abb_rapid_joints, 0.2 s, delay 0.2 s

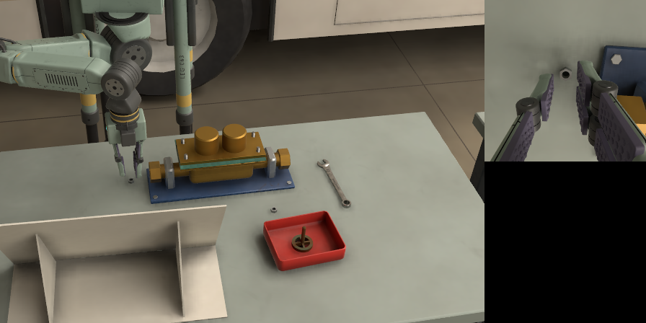R joints 61 101 -72 131 -70 96 -121, 563 36 45, 0 0 -100, -23 97 0, 22. Torso joints 603. Base. Camera 1814 241 1130, -76 3 -65, 2 100 3
MoveAbsJ [61.5,101.1,-72.0,131.1,-69.9,96.1,-120.8], vmax, fine, tool0;
g_MoveTo 22.3;
Set_torso [603.5];
Set_base [0.0,0.0,0.0];

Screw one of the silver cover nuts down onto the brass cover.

MoveAbsJ [61.6,100.3,-73.5,131.8,-71.5,95.3,-120.5], vmax, fine, tool0;
Set_base [-0.1,-0.2,0.0];
